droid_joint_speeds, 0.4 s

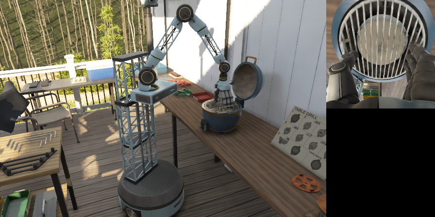R joints -34 29 -3 119 4 33 62, 532 291 225, -2 0 -100, 83 -56 -2, 138, tips 0 -76 178, 30 86 179, 0 86 178, -30 85 179. Torso joints 615. Base. Camera 1161 -1333 894, -55 74 -38, 82 57 -5

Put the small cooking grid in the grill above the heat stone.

[0.01, 0.05, 0.00, 0.01, 0.01, -0.05, -0.01, 0.00, 0.000, -0.004, -0.003, 0.000, 0.000, 0.000, 0.000, 0.000, 0.000, 0.000, 0.002, -0.001, 0.000, 0.000, 0.000, 0.000]
